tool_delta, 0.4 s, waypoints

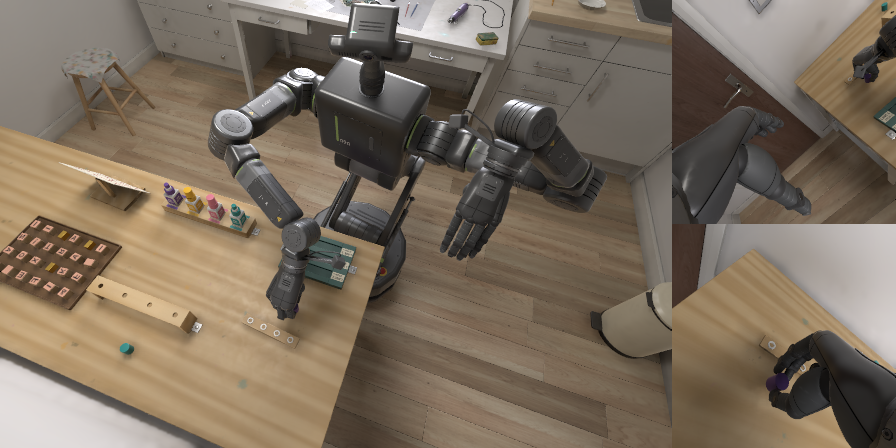R -90 853 298, 0 100 0, -39 0 -92, 19, tips 15 26 124, 23 61 126, 6 60 125, -10 40 66, -21 39 60. L 259 567 366, 0 100 0, 50 0 86, 96, tips 15 12 123, 21 -106 124, 4 -106 125, -13 -107 122, -28 -104 102. Base. Camera 901, 2 84 55, 100 -2 0

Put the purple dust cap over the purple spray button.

R389463470501500525482t500511497i500494498m500496499r500501498l500500498 L501500499500500500500 B500500500
